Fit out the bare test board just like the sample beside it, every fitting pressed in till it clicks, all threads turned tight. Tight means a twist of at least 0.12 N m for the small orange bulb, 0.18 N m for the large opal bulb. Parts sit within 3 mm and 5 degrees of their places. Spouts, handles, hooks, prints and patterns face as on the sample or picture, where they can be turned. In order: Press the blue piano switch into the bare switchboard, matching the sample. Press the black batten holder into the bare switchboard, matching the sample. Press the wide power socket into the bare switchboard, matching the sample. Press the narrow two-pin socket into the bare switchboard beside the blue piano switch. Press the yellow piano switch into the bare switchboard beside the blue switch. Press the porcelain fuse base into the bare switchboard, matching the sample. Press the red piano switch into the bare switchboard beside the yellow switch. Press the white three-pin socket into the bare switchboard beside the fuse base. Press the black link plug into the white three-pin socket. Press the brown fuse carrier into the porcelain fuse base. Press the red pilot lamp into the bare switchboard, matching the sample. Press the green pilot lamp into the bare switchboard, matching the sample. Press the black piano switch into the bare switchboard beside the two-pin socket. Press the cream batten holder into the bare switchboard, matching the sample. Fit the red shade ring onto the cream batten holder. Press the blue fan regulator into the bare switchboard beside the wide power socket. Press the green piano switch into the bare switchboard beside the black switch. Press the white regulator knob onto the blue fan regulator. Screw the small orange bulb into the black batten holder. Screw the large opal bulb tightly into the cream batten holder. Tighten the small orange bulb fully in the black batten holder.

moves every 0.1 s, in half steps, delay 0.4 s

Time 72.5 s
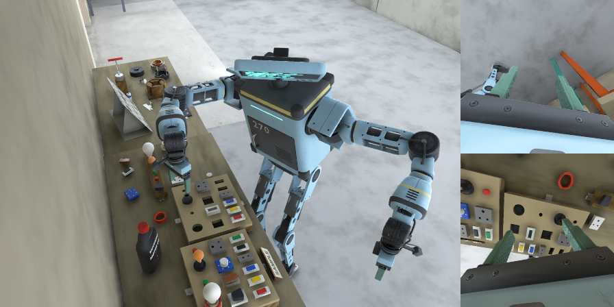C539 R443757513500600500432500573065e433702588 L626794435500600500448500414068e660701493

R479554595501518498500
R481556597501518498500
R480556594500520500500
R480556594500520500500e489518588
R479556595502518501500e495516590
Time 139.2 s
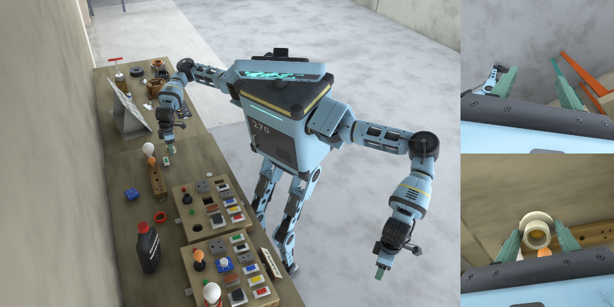C539 R418790608500600500532500405060e437716680 L626794435500600500448500414068e660701493

R536484398
R535486399
R536490398
R537492396
R537496399e492504391
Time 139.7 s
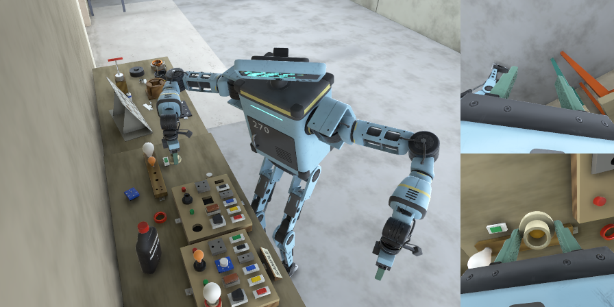C539 R428783581501600500533500405060e426719657 L626794435500600500448500414068e660701493

R537500399e499502391
R536504398e506506391
R537510399e513512392
R537512399e521510395
R536514398
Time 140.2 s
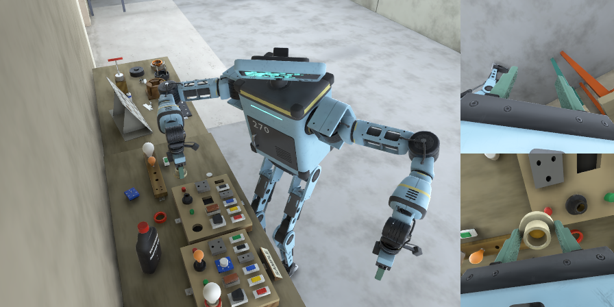C539 R439782550501600500533500405060e422721628 L626794435500600500448500414068e661700493

R533516401500500500500
R535522402
R536526401
R535530402
R532532410
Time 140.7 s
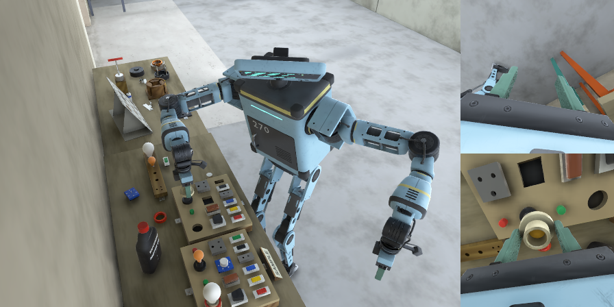C539 R449786523501600501532500405060e428724600 L626794435500600500448500414068e661701493

R528536422
R518536447
R508532471
R501518488
hold
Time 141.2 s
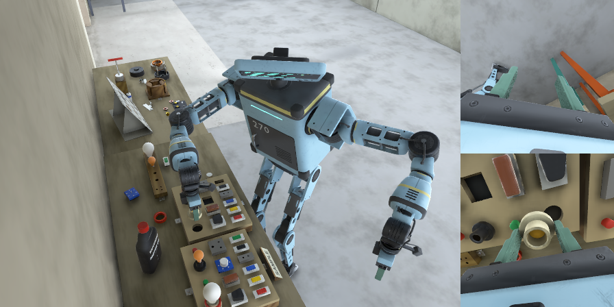C539 R458794499502600501533500405060e444728576 L626794435500600500448500414068e660701493

hold
R498508499
R500516497
R500520500
R500520500
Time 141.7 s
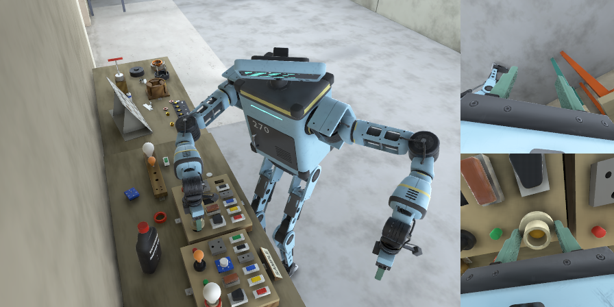C539 R458798497501600500533500405060e448731572 L626794435500600500448500414068e660701493

R500520500
R500522500
R499522502
R499528502
R499528502
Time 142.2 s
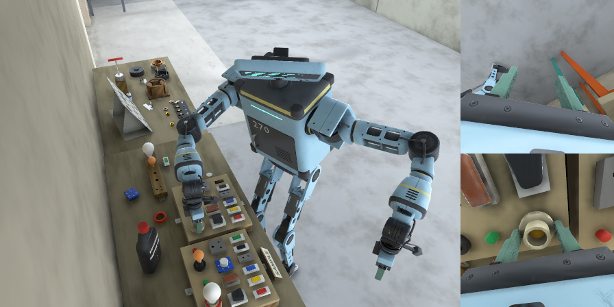C539 R458802496501600500532500405060e449733572 L626794435500600500448500414068e660701493

hold
hold
hold
R499512502
R499500502
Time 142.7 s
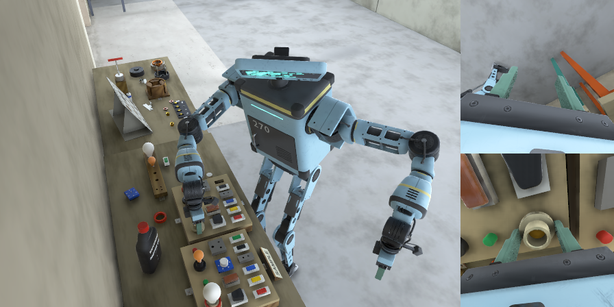C539 R458803496501600500533500405060e450733571 L626794436500600500448500414068e660701493

R500498503
hold
R499496502
hold
R500500500500500500500
hold
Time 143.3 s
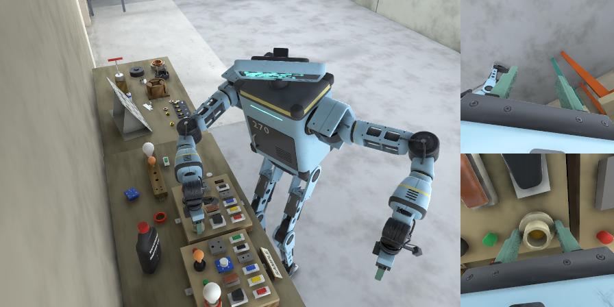C539 R458803496501600500533500405060e449733572 L626794435500600500448500414068e661701493

hold
hold
R500500500500500500510
R499500502500500500509
hold
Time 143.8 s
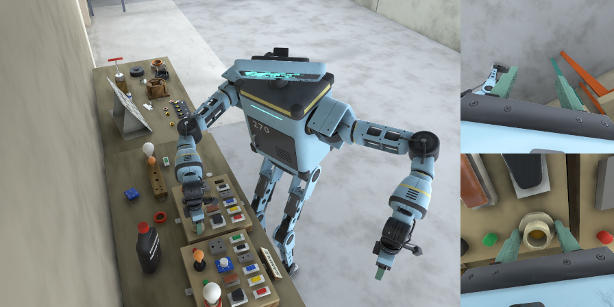C539 R458803496501600500533500405060e450733572 L626794435500600500448500414068e661700493

hold
R503500500
R503484500
R500462500
R495436504
R488418506
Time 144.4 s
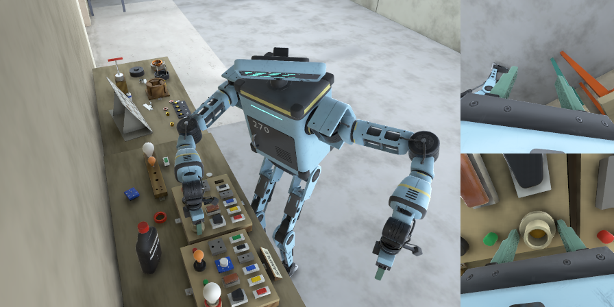C539 R458802497501600500533500406069e449733572 L626794435500600500448500414068e661701493

R467432518
R442462533
R422498545
R414522549
R411540552502500501500
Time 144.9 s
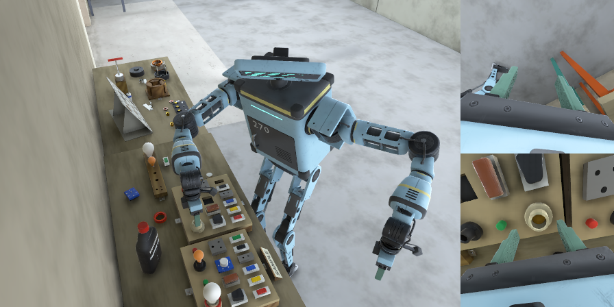C539 R455787498501600500533499406069e444725575 L626794435500600500448500414068e661700493

R413546551
R416550549
R418554547
R426560543
R437562536
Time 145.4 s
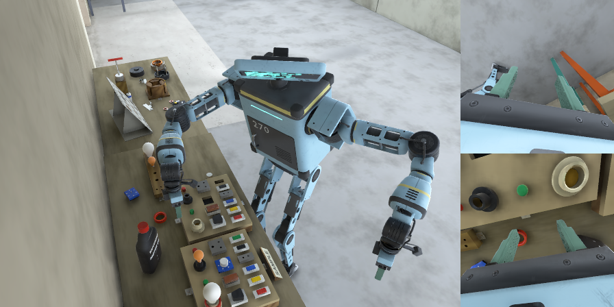C539 R432792511501600500533500406069e435727587 L626794435500600500448500414068e660701493

R458554524
R478542514
R492524504
hold
hold
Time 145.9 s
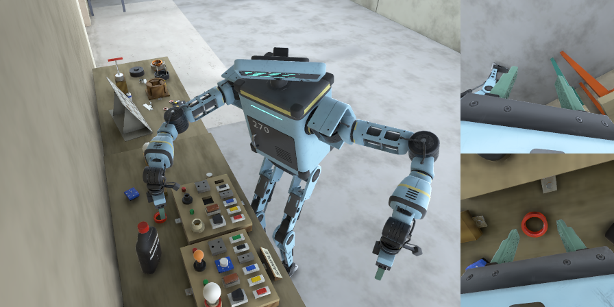C539 R415808521501600500533500405069e433734594 L626794435500600500448500414068e660701493

hold
R500500500
R500502500
R500508497
R501518496
R501522496
R500522500
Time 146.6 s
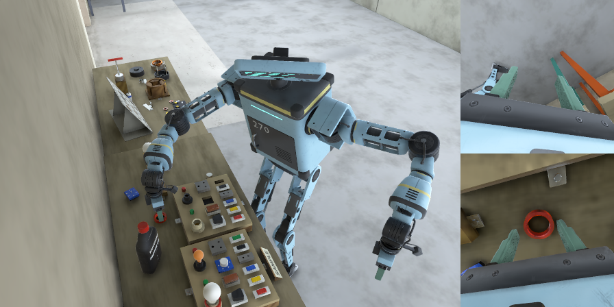C539 R413811522501600500533500405069e434736594 L626794435500600500448500414068e661701493

R500514500
R500506500
hold
R500500500500500500460
R500500500500500500460
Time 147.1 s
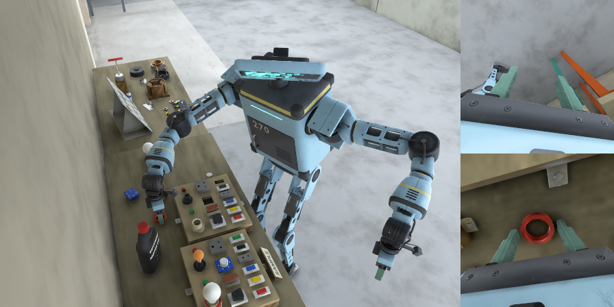C539 R414816521501600500533500405069e436738592 L626794435500600500448500414068e660701493

R500500500500500500460
R500500500500500500490
R500500500500500500490
R500500500500500500490
hold
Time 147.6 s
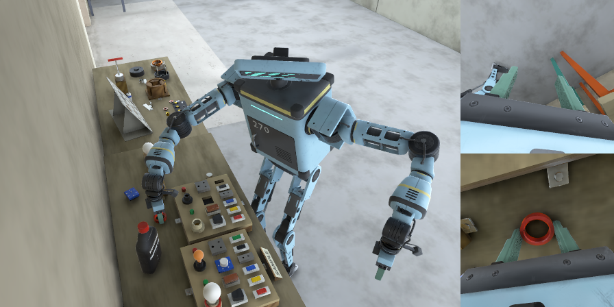C539 R414816521501600500533500405056e436738591 L626794435500600500448500414068e660701493

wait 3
R504482498
R513462492
R531442480
R551434473
R567432461
R576440458
R580450456
R581454455
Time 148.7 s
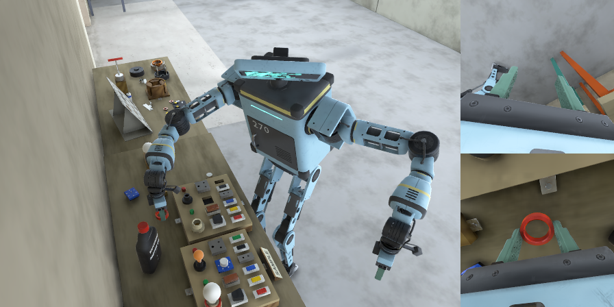C539 R420805518500600500533500405056e434733592 L626794435500600500448500414068e661701493

R585462453
R586470451
R583484456
R575496460
R550512471
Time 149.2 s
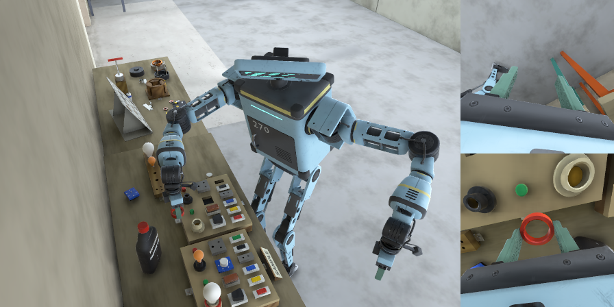C539 R444790504501600500533500406056e438727582 L626794435500600500448500414068e660701493

R526522484
R509518494
R503506500497500500500
R500500500
hold
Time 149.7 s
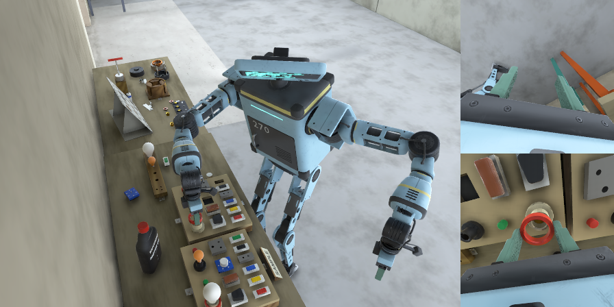C539 R458791497501600501533501405056e447728573 L626794435500600500448500414068e660701493

hold
hold
R500502500
R500506500
R498510499
R500512497
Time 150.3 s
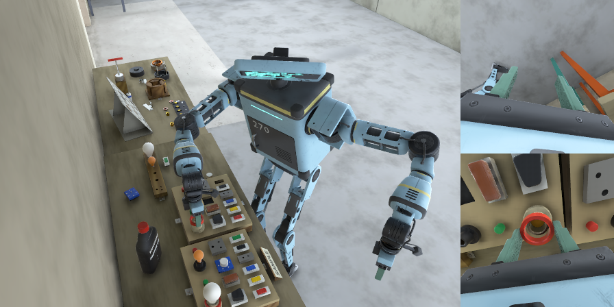C539 R458792497500600500533500405056e447729573 L626794435500600500448500414068e660701493

R500512500
R500512500
R500512500
R500512500
R500512500
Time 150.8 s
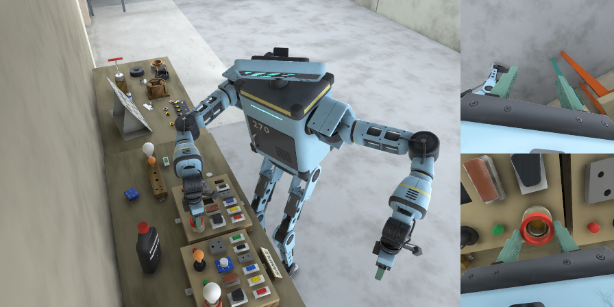C539 R458795497500600500533500405056e447730573 L626794435500600500448500414068e660701493

R500512500
R500512500
R499512502
R500510500
R500508500
